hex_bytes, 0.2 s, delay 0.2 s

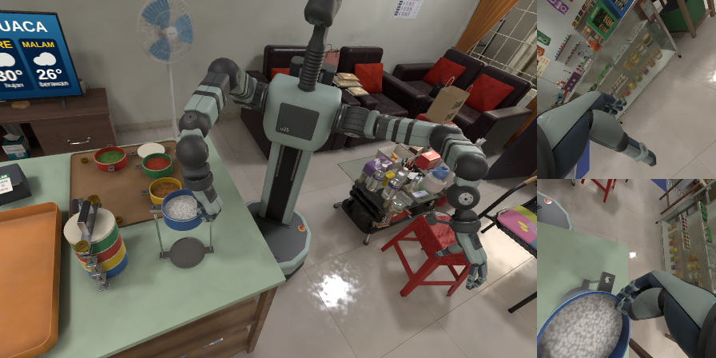R -92 580 470, -39 92 8, 85 40 -34, 0, tips 12 35 104, 19 45 105, 4 45 105, -9 36 47. L 584 583 368, 1 100 -5, -44 5 90, 81, tips 13 10 103, 18 -89 104, 3 -89 105, -11 -90 102. Base. Camera 810, 10 67 73, 99 -15 0

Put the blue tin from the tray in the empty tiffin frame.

7FF82E854800800800FFF8008008008008008008008008008008008008047FA806800800800000800800800800800800800800800800800800800800800
